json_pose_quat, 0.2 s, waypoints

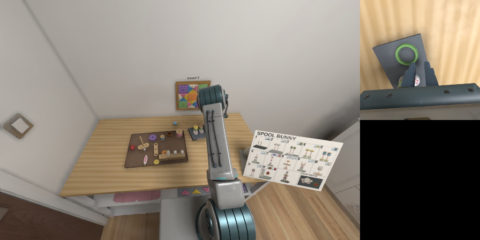R 631 -126 829, -1 0 -100, -100 -4 1, 18. Base. Camera 6 144 1562, 71 -5 -70, -7 -100 0
{"arm": {"position": [0.631, -0.126, 0.829], "rotation": [0.003, 0.719, -0.695, 0.000], "gripper": 0.018}, "base": [0.000, 0.000, 0.000]}

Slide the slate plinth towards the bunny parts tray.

{"arm": {"position": [0.608, -0.083, 0.831], "rotation": [0.003, 0.731, -0.682, 0.000], "gripper": 0.000}}
